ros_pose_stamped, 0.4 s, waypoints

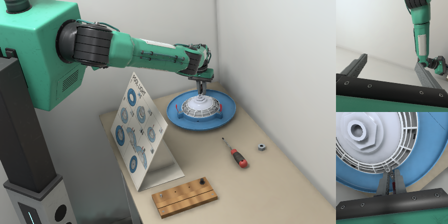R 714 -280 48, 0 0 -100, -10 100 0, 13. L 412 -59 407, 57 -78 27, 14 -23 -96, 110. Base. Camera -864 -1083 1202, 69 44 -58, 47 -88 -10
right_pose: {position: {x: 0.7138, y: -0.2803, z: 0.0478}, orientation: {x: 0.050, y: -0.999, z: 0.000, w: 0.001}}
right_gripper: {position: 0.0127}
left_pose: {position: {x: 0.4119, y: -0.0588, z: 0.4069}, orientation: {x: -0.195, y: 0.574, z: -0.758, w: 0.240}}
left_gripper: {position: 0.1100}
base: {forward: 0.0000, left: 0.0000, turn_left: 0.000}

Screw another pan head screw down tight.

right_pose: {position: {x: 0.7147, y: -0.2831, z: 0.0472}, orientation: {x: 0.390, y: -0.921, z: -0.001, w: 0.001}}
left_pose: {position: {x: 0.4124, y: -0.0589, z: 0.4068}, orientation: {x: -0.195, y: 0.574, z: -0.758, w: 0.240}}
